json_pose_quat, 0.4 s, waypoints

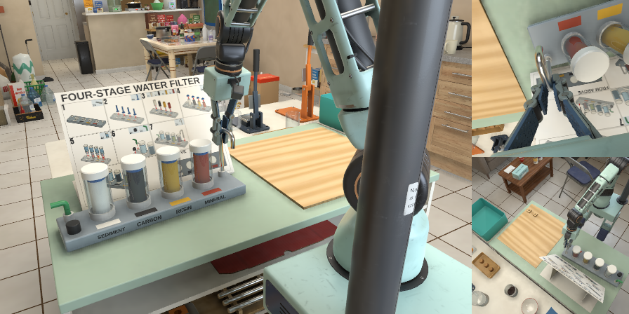R 540 18 145, 26 2 -97, -8 100 0, 11. Base. Camera -300 415 483, 81 -43 -39, -47 -88 -2
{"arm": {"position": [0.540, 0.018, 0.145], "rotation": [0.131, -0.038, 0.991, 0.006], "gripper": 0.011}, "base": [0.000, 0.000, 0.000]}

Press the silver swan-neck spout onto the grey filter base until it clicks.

{"arm": {"position": [0.539, 0.017, 0.147], "rotation": [0.131, -0.038, 0.991, 0.007], "gripper": 0.030}}
